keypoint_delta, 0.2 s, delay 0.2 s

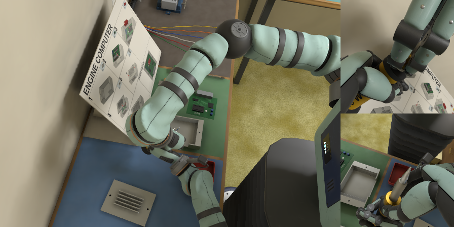R 39 741 363, -22 84 50, 85 42 -32, 22, tips 13 21 105, 18 56 105, 3 56 105. L 11 777 411, -17 -20 96, 97 14 20, 0, tips 12 -41 100, 17 -34 102, 3 -37 102. Base. Camera 1736, 6 86 50, 100 -6 0

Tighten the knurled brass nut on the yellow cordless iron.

R477489518567532472521514459t500508498i499494499m500498499 L500499500499502501499502501t515471480i497525480m501509494 B500500500
